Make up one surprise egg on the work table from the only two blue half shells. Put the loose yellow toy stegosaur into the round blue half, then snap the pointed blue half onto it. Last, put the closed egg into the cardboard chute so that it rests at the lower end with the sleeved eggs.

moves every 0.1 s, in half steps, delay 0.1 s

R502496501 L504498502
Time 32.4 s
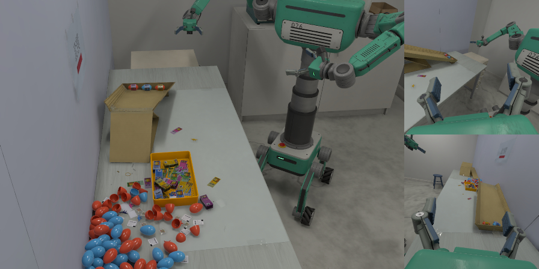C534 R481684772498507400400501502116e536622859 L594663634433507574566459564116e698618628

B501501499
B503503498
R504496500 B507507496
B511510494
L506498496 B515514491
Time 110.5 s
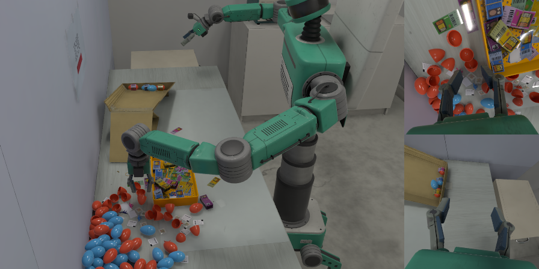C534 R476691763426567505508500600082e601650762 L448735520500600502600500510040e523672479

hold
hold
hold
hold
hold
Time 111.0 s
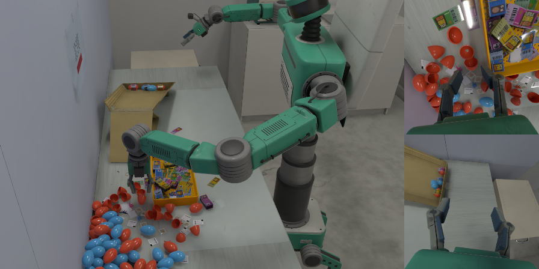C534 R476691763426567505508500600082e601650762 L448735519500600500599500512040e523672479

hold
hold
hold
hold
hold
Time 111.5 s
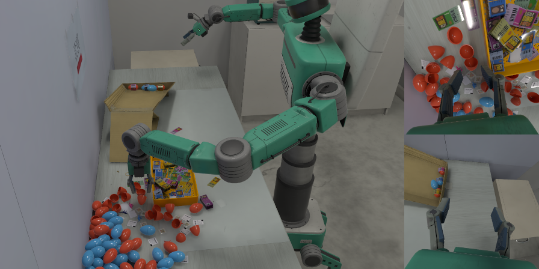C534 R476691763426567505508500600082e601650762 L448735519500600500599500512040e523672479

hold
hold
hold
hold
hold
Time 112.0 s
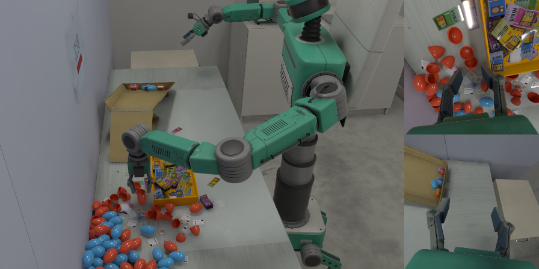C534 R476691763426567505508500600082e601650762 L448735519500600500599500512040e523672479

hold
hold
hold
hold
hold
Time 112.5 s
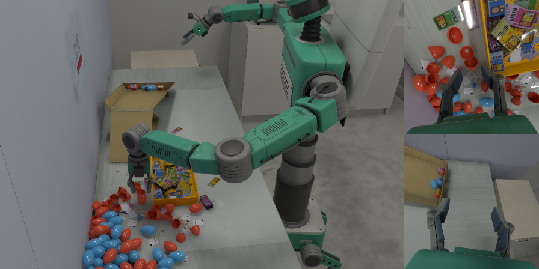C534 R476691763426567505508500600082e601650762 L448735519500600500599500512040e523672479

hold
hold
hold
hold
hold
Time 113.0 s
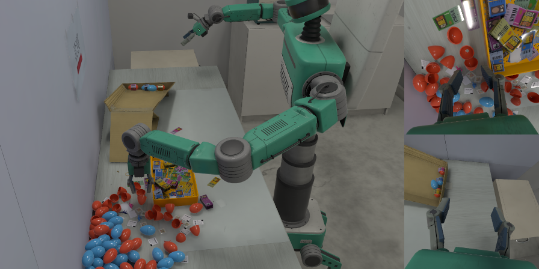C534 R476691763426567505508500600082e601650762 L448735519500600500599500512040e523672479

hold
hold
hold
hold
hold
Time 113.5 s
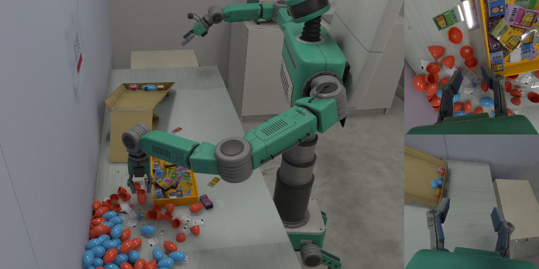C534 R476691763426567505508500600082e601650762 L448735519500600500599500512040e523672479

hold
hold
hold
hold
hold
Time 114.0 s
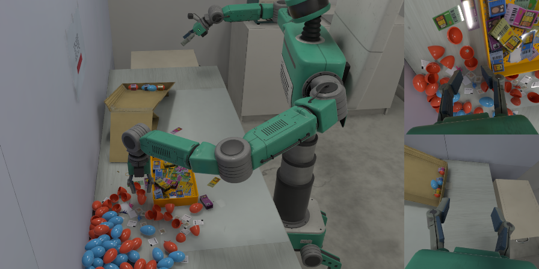C534 R476691763426567505508500600082e601650762 L448735519500600500599500512040e523672479

hold
hold
hold
hold
hold
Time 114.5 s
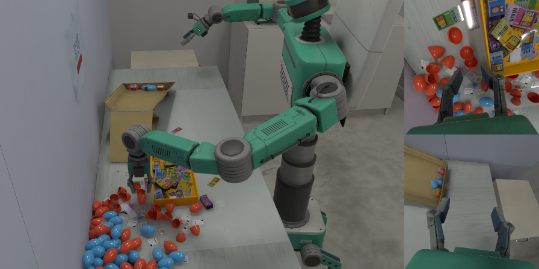C534 R476691763426567505508500600082e601650762 L448735519500600500599500512040e523672479

hold
hold
hold
hold
hold
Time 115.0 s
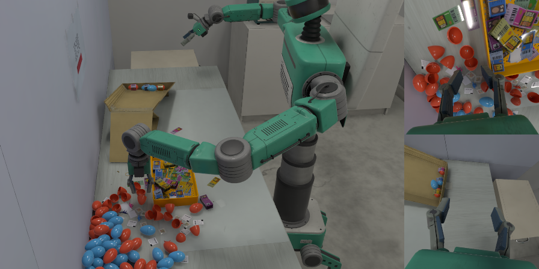C534 R476691763426567505508500600082e601650762 L448735519500600500599500512040e523672479

hold
hold
hold
hold
hold
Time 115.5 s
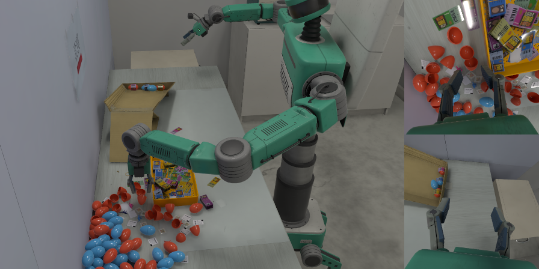C534 R476691763426567505508500600082e601650762 L448735519500600500599500512040e523672479

hold
hold
hold
hold
hold
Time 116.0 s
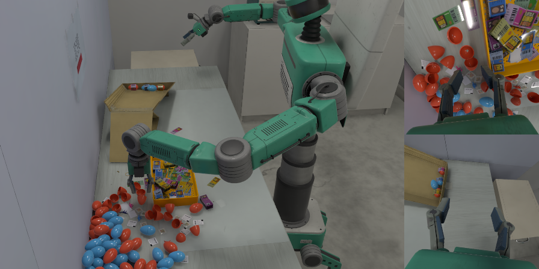C534 R476691763426567505508500600082e601650762 L448735519500600500599500512040e523672479

hold
hold
hold
hold
hold
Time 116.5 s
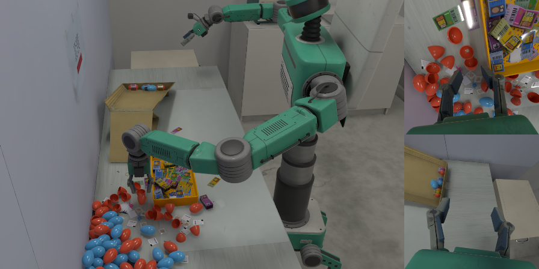C534 R476691763426567505508500600082e601650762 L448735519500600500599500512040e523672479

hold
hold
hold
hold
hold
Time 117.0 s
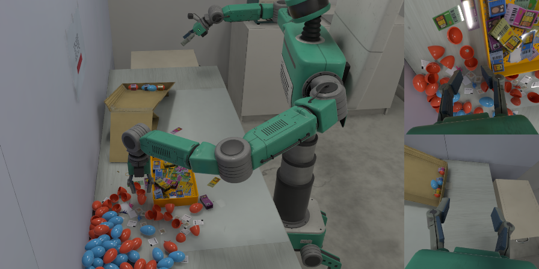C534 R476691763426567505508500600082e601650762 L448735519500600500599500512040e523672479

L503510499500502500500e495514511
L502524501501506498500
L502530501
L501524498
L503520497
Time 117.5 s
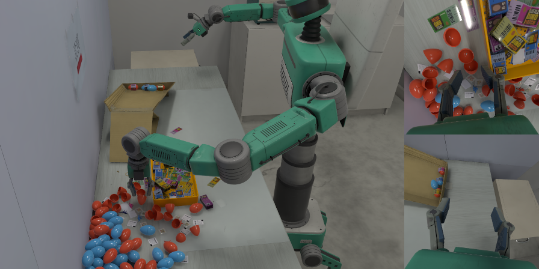C534 R476691763426567505508500600082e601650762 L448740519501600500600499509040e523674480

L503520497
L503520499
L503518499
L498510499
L496502498
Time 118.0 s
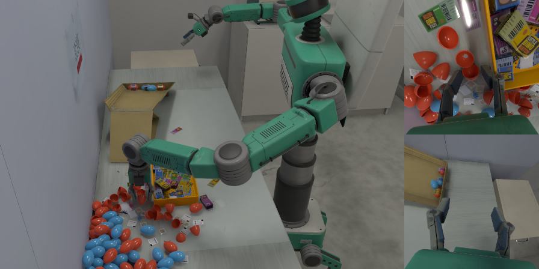C534 R476691763426567505508500600082e601650762 L448746519501600500600499509040e523677481

L496494498499492502500
L497492497499484502500
L497490497500478500500
L497492497500478500500
L496492498500480500500
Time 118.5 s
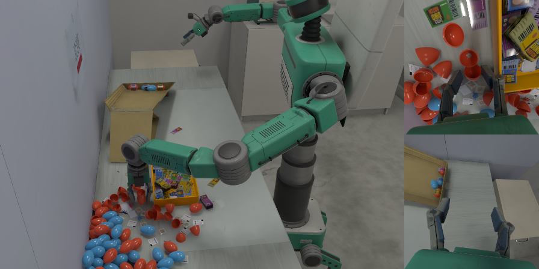C534 R476691763426567505508500600082e601650762 L447746519500600500599500516040e522676482

L497492497500480500500
L497490497502478501500
L498492495502478501500
L498492495500480500500
L498492495500480500500
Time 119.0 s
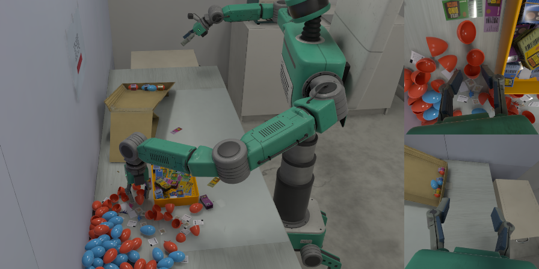C534 R476691763426567505508500600082e601650762 L445744519500600501593499537040e522676483

L496492494500478500500
L497492492500478500500
L497492492500480500500
L497492492500480500500e496506509
L497492492500480500500
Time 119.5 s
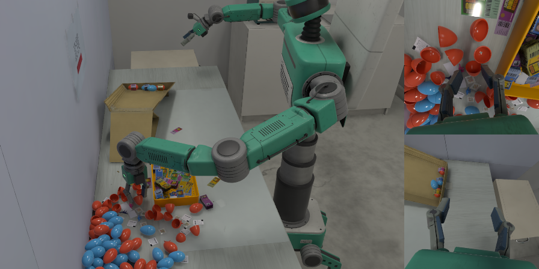C534 R476691763426567505508500600082e601650762 L444742517500600501584499554040e521675483

L499494493500480500500
L497492490500478500500
L497494490500480500500
L499494493500488500500
hold
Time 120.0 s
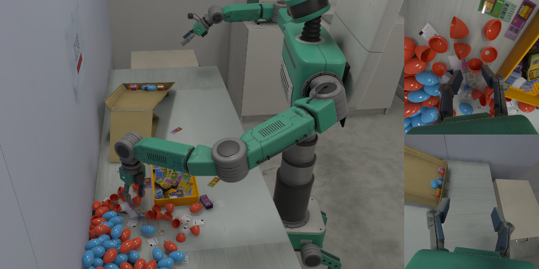C534 R476691763426567505508500600082e601650762 L443741515501600500572499569040e521675484

L504490500
L506482502
L507472503502504501500
L507468505504510502494
L505476509506520502500
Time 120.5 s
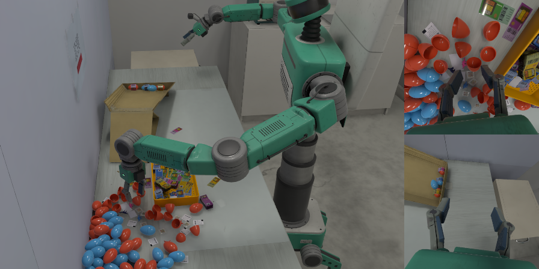C534 R476691763426567505508500600082e601650762 L443738516501600501571499570040e521674483

L505490513510532502490
L507500514513538501500
L507502514513540501494
L507500514514540502500
L507500514514540502496
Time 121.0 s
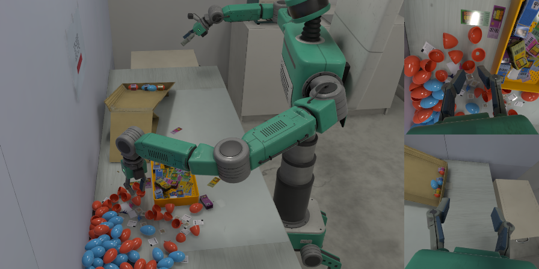C534 R476691763426567505508500600082e601650762 L444736519501600509588495547025e522674481

L507500514512540503500
L507500514512540503495
L507500514513540501500e498514514
L507500514514540502495
L507500516514540502500
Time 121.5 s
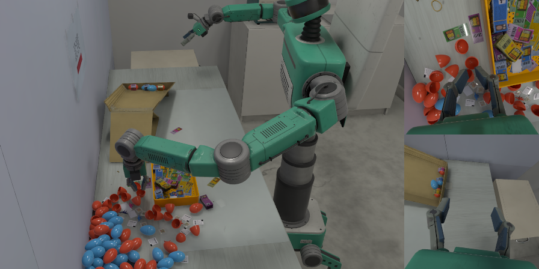C534 R476691763426567505508500600082e601650762 L446736523505598520599493511016e522675481

L507498514512540503497
L507500514512540503500
L507500514513540501500
L507500514513540501500
L507498514513538501493
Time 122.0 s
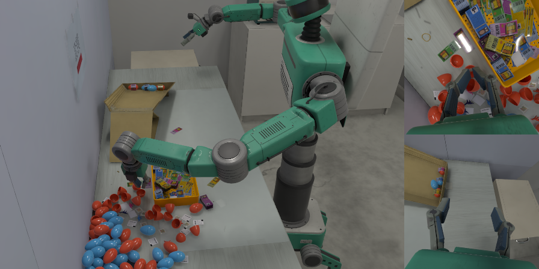C534 R476691763426567505508500600082e601650762 L447737528512595528596495474007e521677485

L506498511512534503500
L507498509510528502500
L506498502
L502498501502504501500
hold
